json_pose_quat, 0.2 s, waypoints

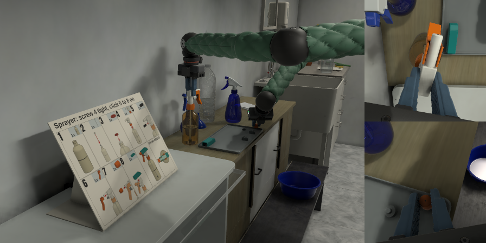R 766 23 37, 35 -61 -71, -87 -50 0, 17. L 966 343 228, 0 -1 -100, -98 20 0, 17. Base. Camera 279 1684 535, 46 -84 -28, -88 -48 0
{"right": {"position": [0.766, 0.023, 0.037], "rotation": [0.192, 0.800, -0.464, 0.329], "gripper": 0.017}, "left": {"position": [0.966, 0.343, 0.228], "rotation": [0.002, 0.631, -0.776, 0.002], "gripper": 0.017}, "base": [0.000, 0.000, 0.000]}

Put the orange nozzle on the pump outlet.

{"right": {"position": [0.777, 0.036, 0.066], "rotation": [0.147, 0.802, -0.478, 0.327], "gripper": 0.000}, "left": {"position": [0.966, 0.343, 0.229], "gripper": 0.000}}
